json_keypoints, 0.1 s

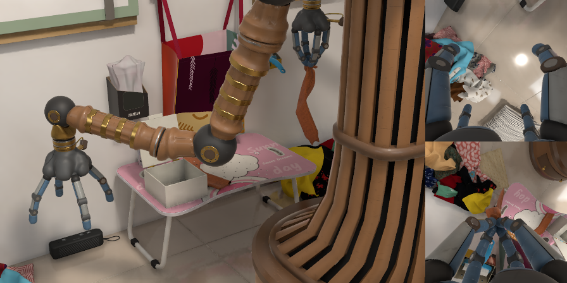R 602 -293 597, 0 -1 -100, 29 96 -1, 3, tips 0 -13 180, 11 1 180, 0 10 180, -9 -1 179. L 511 612 349, 0 0 -100, 0 -100 0, 195, tips 0 110 179, 110 0 179, 0 -110 179, -110 0 179. Base. Camera -1020 1072 1197, 79 -47 -39, -52 -85 -2
{"right": {"points": [602.4, -292.1, 717.2, 598.8, -304.1, 597.3, 605.6, -281.6, 597.1], "thumb": [0.0, -12.6, 179.6], "index": [11.2, 1.4, 180.4], "middle": [-0.2, 10.4, 179.9], "ring": [-9.1, -1.3, 178.7]}, "left": {"points": [511.4, 611.4, 468.9, 511.2, 503.8, 348.8, 511.2, 719.2, 349.0], "thumb": [0.0, 109.8, 178.8], "index": [109.8, 0.0, 178.8], "middle": [0.0, -109.8, 178.8], "ring": [-109.8, 0.0, 178.8]}, "base": [0.0, 0.0, 0.000]}

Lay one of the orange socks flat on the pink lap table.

{"right": {"points": [603.0, -293.7, 700.7, 599.7, -304.0, 580.8, 605.1, -284.7, 580.7], "thumb": [0.0, -2.7, 174.1], "index": [-4.3, 0.2, 171.6], "middle": [0.3, -4.3, 171.4], "ring": [3.2, 0.4, 171.4]}, "left": {"points": [511.3, 611.5, 468.8, 511.2, 503.8, 348.7, 511.2, 719.2, 348.9]}, "base": [0.2, 0.1, 0.000]}
